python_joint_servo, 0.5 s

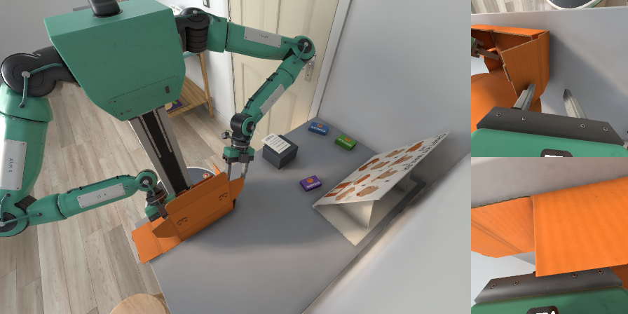R joints 29 41 -82 121 -8 -79 86, 440 -137 805, 66 0 -75, 1 100 1, 3. L joints 65 56 -104 128 40 -45 80, 436 146 885, 29 -42 -86, 18 91 -39, 60. Torso joints 728. Base. Camera 848 -106 1557, -56 35 -75, 58 81 -5
right.servo_j([0.501, 0.709, -1.438, 2.110, -0.136, -1.387, 1.506])
right.gripper.move(0.003)
left.servo_j([1.142, 0.983, -1.810, 2.228, 0.704, -0.788, 1.404])
left.gripper.move(0.060)
torso.move(0.728)
base.move(0.000, 0.000, 0.000)

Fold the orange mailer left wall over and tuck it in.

right.servo_j([0.494, 0.705, -1.445, 2.091, -0.168, -1.373, 1.519])
right.gripper.move(0.000)
left.servo_j([1.082, 0.704, -1.806, 2.255, 0.393, -1.313, 1.686])
torso.move(0.727)
